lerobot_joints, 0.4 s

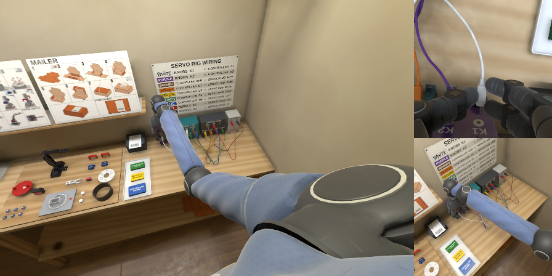R joints 39 -1 10 62 -7 -100 -74, 979 -270 114, 3 9 -100, 27 96 10, 6, tips 0 -17 176, 15 12 178, -15 12 177. Torso joints 926. Base. Head -34 45. Camera 127 -49 944, 59 -39 -71, -55 -83 0
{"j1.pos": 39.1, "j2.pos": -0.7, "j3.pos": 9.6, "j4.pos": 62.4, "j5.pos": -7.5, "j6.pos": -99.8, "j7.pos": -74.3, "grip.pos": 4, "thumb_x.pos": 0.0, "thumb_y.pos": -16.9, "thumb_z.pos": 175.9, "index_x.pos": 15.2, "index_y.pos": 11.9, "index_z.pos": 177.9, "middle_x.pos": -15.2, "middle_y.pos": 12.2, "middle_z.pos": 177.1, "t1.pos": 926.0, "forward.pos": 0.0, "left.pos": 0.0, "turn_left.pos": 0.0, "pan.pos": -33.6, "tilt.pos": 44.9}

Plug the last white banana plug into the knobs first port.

{"j1.pos": 39.7, "j2.pos": -0.8, "j3.pos": 10.6, "j4.pos": 60.8, "j5.pos": -7.7, "j6.pos": -98.6, "j7.pos": -74.7, "grip.pos": 0, "thumb_x.pos": 0.0, "thumb_y.pos": -3.8, "thumb_z.pos": 170.1, "index_x.pos": 15.2, "index_y.pos": 1.1, "index_z.pos": 173.7, "middle_x.pos": -15.2, "middle_y.pos": 3.3, "middle_z.pos": 173.3, "t1.pos": 926.0, "forward.pos": 0.2, "left.pos": -0.1, "turn_left.pos": 0.0, "pan.pos": -33.4, "tilt.pos": 44.9}
